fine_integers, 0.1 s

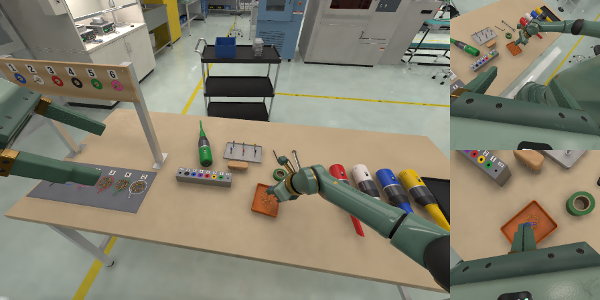R 546 -94 880, 32 43 -84, 79 -61 -1, 1. L 282 232 1300, 34 -64 -69, -84 -54 8, 110. Base. Camera 115 13 1488, 71 11 -69, 15 -99 0
54581,-9392,87975,-25038,-12355,-7297,85,28246,23192,130033,22544,-11814,8917,11000,0,0,0

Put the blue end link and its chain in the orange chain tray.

54524,-9495,85330,-25059,-12351,-7338,12,28251,23192,130028,22538,-11813,8918,11000,0,0,0
